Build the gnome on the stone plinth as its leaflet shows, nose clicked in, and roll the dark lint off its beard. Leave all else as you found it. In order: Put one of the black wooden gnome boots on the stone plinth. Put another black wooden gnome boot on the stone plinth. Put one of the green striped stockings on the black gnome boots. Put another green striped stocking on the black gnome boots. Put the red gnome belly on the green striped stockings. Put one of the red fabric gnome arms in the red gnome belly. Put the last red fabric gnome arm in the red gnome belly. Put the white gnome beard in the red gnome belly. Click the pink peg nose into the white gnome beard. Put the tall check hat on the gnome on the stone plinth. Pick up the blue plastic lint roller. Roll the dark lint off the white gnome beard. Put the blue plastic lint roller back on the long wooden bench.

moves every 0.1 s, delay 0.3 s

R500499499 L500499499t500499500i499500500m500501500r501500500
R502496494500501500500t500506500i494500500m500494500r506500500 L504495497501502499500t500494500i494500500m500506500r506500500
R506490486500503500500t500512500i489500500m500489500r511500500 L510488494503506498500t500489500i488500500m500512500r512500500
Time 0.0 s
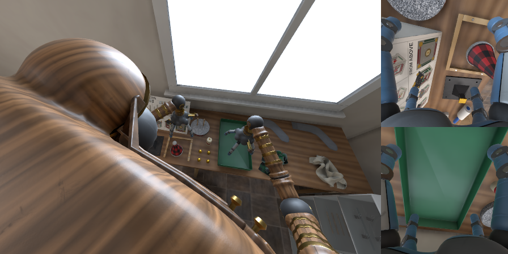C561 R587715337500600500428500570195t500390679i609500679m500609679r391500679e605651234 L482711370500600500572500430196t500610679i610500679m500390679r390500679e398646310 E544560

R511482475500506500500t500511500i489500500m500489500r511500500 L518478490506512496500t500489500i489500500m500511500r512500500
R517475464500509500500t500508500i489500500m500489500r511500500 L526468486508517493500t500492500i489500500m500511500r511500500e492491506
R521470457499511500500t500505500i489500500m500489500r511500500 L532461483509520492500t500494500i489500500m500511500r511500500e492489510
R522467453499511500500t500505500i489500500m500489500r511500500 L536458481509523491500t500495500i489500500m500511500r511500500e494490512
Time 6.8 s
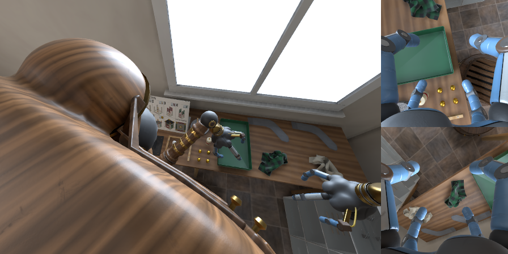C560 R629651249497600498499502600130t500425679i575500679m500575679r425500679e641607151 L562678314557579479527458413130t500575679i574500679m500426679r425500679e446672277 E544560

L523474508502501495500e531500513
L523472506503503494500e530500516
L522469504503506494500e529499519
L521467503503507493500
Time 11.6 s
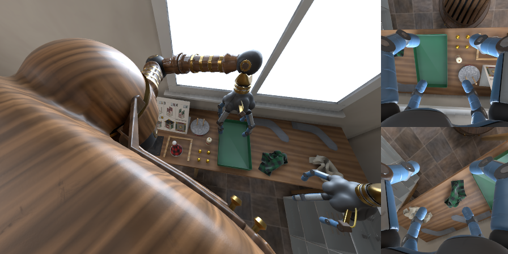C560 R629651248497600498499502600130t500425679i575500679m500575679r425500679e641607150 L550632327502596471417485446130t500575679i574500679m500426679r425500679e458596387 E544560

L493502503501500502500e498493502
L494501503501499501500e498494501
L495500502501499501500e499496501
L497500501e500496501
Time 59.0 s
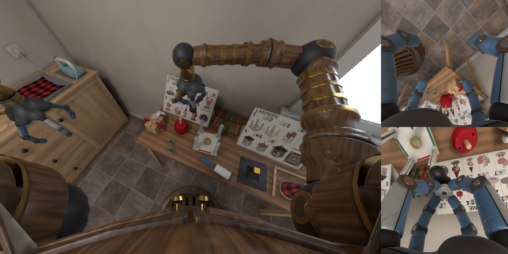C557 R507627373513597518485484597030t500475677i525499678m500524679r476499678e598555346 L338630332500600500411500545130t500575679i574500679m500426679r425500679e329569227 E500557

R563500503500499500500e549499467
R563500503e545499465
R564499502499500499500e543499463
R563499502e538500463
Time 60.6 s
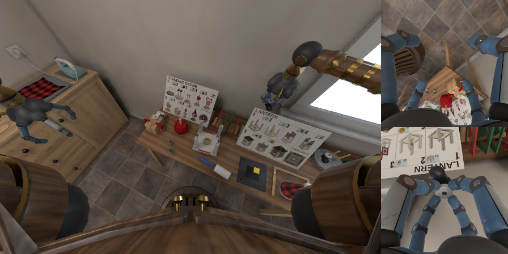C557 R618628376513598517481485597030t500475677i525499679m500524679r476499678e665556278 L338630332500600500411500545130t500575679i574500679m500426679r425500679e328569228 E500557

R558499476e508501457
R556500473e505501460
R556499471500499499500e504502460
R556499471e502502462
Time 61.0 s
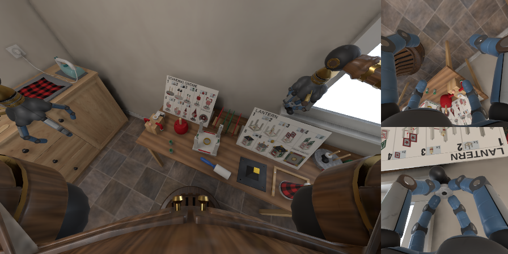C557 R644628368513598517480486597030t500475677i525499679m500524679r476499678e670556260 L338630332500600500411500545130t500575679i574500679m500426679r425500679e328569228 E500557

R556499471e500500466
R555501470e500505468
R555498471e498503472
R556500471500499499500e498503475
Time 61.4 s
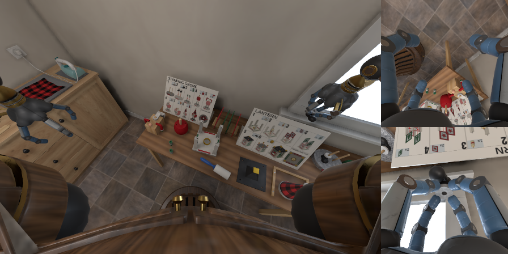C557 R669628356513598518479485597030t500475677i525499678m500524679r476499678e672557241 L338630332500600500411500545130t500575679i574500679m500426679r425500679e328569228 E500557

R555501470e498504480
R556497471e498501483
R555500471500500500500e498502487
R554503472e498503489
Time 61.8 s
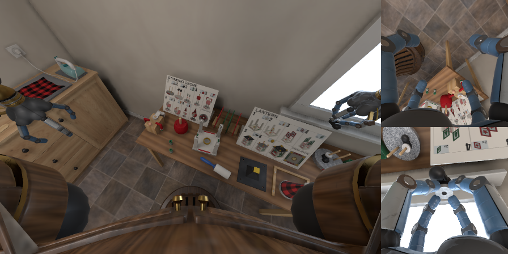C557 R693628343513598518478486596030t500475677i525499678m500524679r476499678e671559228 L338629332500600500411500545130t500575679i574500679m500426679r425500679e328570229 E500557

R552512472500500499500e499509492
R543526477e499516496
R528544484i487498494m501491496e499526499
R514554492500500499500e499529502
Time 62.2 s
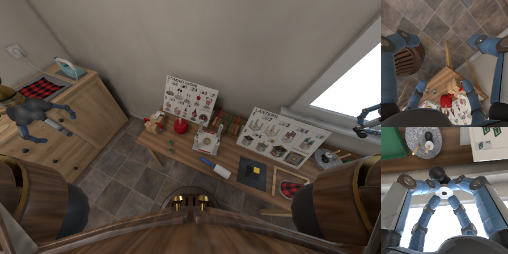C557 R718629330512598518477485596030t500475677i525499678m500524679r476499678e670560222 L338629332500600500411500545130t500575679i574500679m500426679r425500679e327569229 E500557

R504554497e498528502
R499545499e498525503
R497532500e498517502
R498518500e499510502
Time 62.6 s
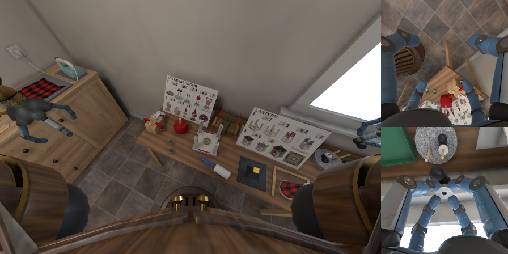C557 R729649324512598518477485596030t500475677i525499679m500524679r476499678e669570221 L338630332500600500411500545130t500575679i574500679m500426679r425500679e327569229 E500557

R498507500500500499500
Rt500507497i492498496m501495498r507498497
hold
hold
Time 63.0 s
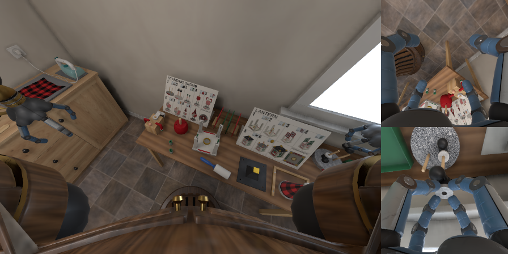C557 R729662324512598518477486596030t500475677i525499679m500524679r476499678e669578222 L338630332500600500411500545130t500575679i574500679m500426679r425500679e327569229 E500557

hold
hold
R498499500
hold
hold
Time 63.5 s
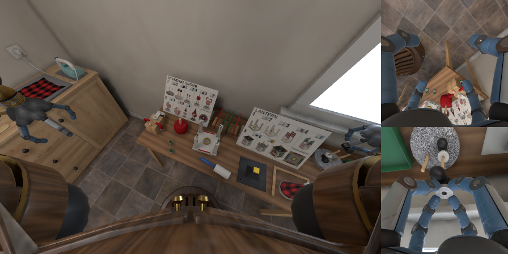C557 R729662325513598518477486596030t500475677i525498678m500525679r475499679e669578222 L338630332500600500411500545130t500575679i574500679m500426679r425500679e327569229 E500557

hold
R507502494
R516506488501500501500
R524509483502501501500
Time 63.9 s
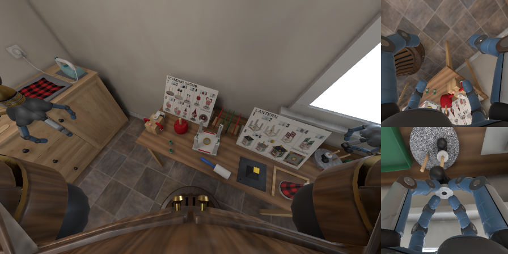C557 R728662325513598518477486596030t500475677i525498678m500525679r475499679e669578222 L338630332500600500411500545130t500575679i574500679m500426679r425500679e327569229 E500557

R527511481502502501500
R520511485
R512509491
R505508496t500508496i491499496m501493497r510498496
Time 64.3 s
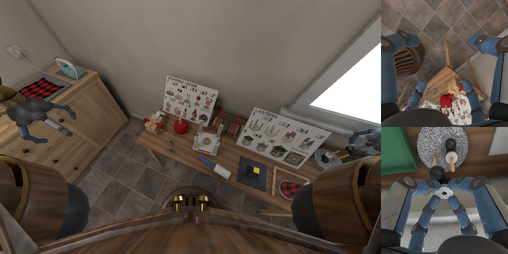C557 R736665320512597519478484596030t500475677i525498678m500525679r475499679e668581222 L338630332500600500411500545130t500575679i574500679m500426679r425500679e327569229 E500557

R501508498t500507496i492500496m501494497r508498496e500502502
R499508499t500506497e500502502
R500508499e499502501
R499509499t500506497
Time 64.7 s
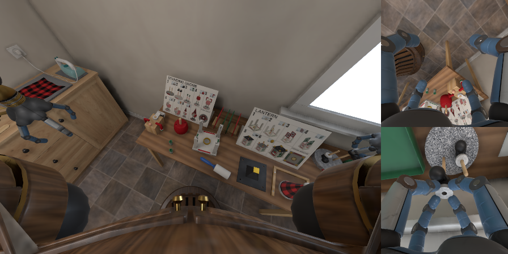C557 R741670316511597519479483596030t500475677i525498678m500525679r475499679e668584223 L338630332500600500411500545130t500575679i574500679m500426679r425500679e327569229 E500557

R499509498
R500510499t500506497i491498496m501491496r511498495
R500509499t500507497i489497495m501489495r513498494
Rm500487494r514498493
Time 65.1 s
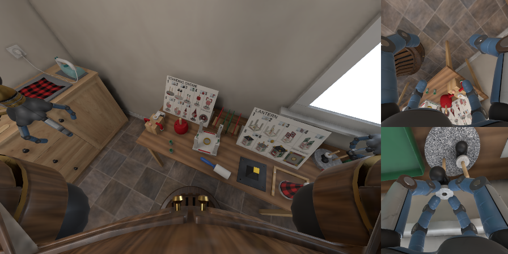C557 R742672317512597520479483596030t500476676i525500678m500525679r475499678e668585224 L338630332500600500411500545130t500575679i574500679m500426679r425500679e328569229 E500557

hold
R500507499
R500500499
R500491499
R501482499
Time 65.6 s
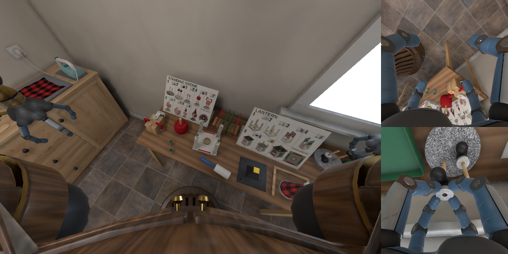C557 R742672317512597519479484596029t500477675i524500678m500526679r475499678e668585224 L338630333500600500411500545130t500575679i574500679m500426679r425500679e328569229 E500557

R500475499t500506497i494499497m499493497r509500496
R499476499
R498480499
R499489499e502492501
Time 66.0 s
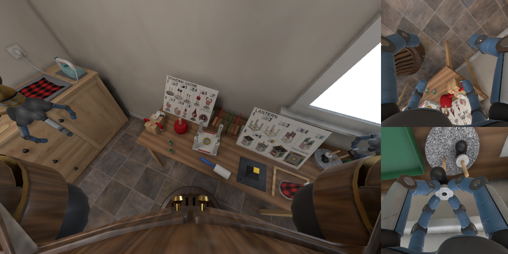C557 R741669316512597519479484596030t500476676i525498678m500525679r475498678e667583223 L337630332500600500411500545130t500575679i574500679m500426679r425500679e327569229 E500557

hold
hold
hold
R499506498498499500500
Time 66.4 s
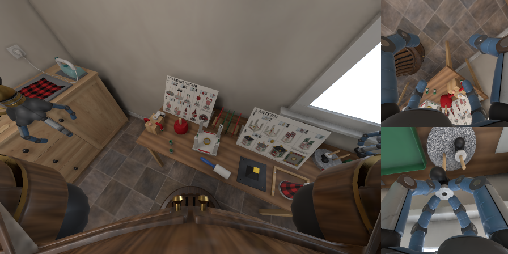C557 R741661316512597519479484596030t500476676i525499678m500525679r475498678e669579222 L338630332500600500411500545130t500575679i574500679m500426679r425500679e328569229 E500557

R499514498496498501500
R499517500496497501500
R499516500496498500500
R499513499497499500500
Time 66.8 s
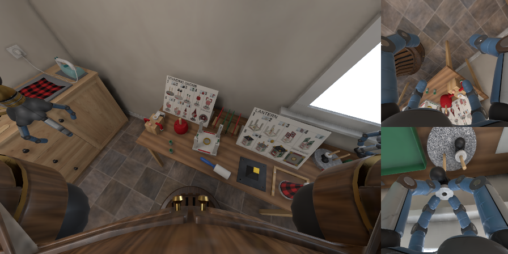C557 R741662316512598518478485596030t500476676i525499678m500525679r475498678e668580223 L338630332500600500411500545130t500575679i574500679m500426679r425500679e327569229 E500557

R499509498
R499507498
R499507498500500499500
R499507499e501501503
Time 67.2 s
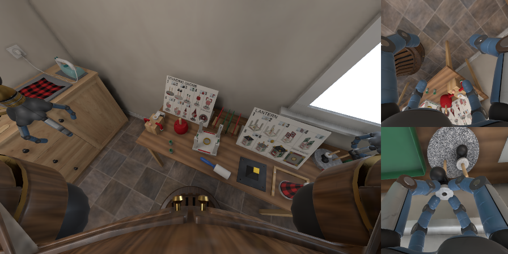C557 R741670316510599513475490596030t500476676i525499678m500525679r475498678e669582228 L338630332500600500411500545130t500575679i574500679m500426679r425500679e327569229 E500557

R499506499
hold
Rt500505498i494500498m498492497
R500499499
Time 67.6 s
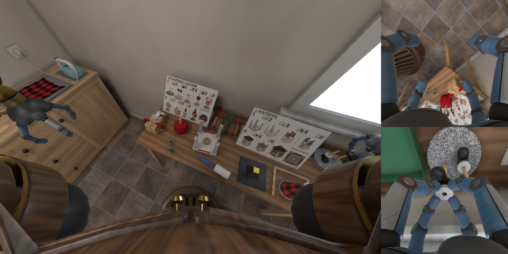C557 R741674316510599512475490596030t500476676i525499678m500525679r475498678e668584228 L338630332500600500411500545130t500575679i574500679m500426679r425500679e327569229 E500557

hold
R499501500
R499507500
R500516499
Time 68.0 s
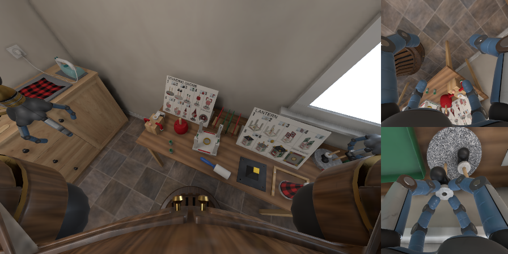C557 R741674316510599513475490596030t500475677i525499678m500525679r475498679e668584228 L338630332500600500411500545130t500575679i574500679m500426679r425500679e327569229 E500557

R500524499
R500529500
R499532500m499492496r509501496e497515509
R499531500
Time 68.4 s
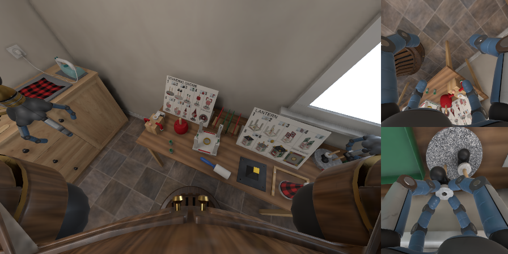C557 R741678316510599513475490596030t500475677i525499678m500525679r475498679e668586229 L338630332500600500411500545130t500575679i574500679m500426679r425500679e328569229 E500557

R500526500t500507496i492499496m499490495r510502495
R500520500t500508496i491500496m499489495r512502495
R499513499t500509495i490500495m499488494r513501494
R499508499
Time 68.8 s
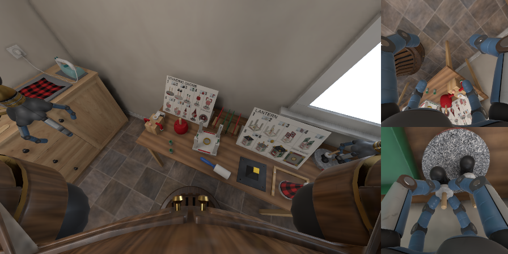C557 R741694316510599513475490596030t500475677i525499678m500525679r475498679e666595234 L338630332500600500411500545130t500575679i574500679m500426679r425500679e327569229 E500557

R500504500t500507496i492500496m498490495r511501495
Rt500504498i496500498m499494497r507501497
Rt500501499i498500499m500498499r502500499
Rt500499500i501500500m500501500r499500500
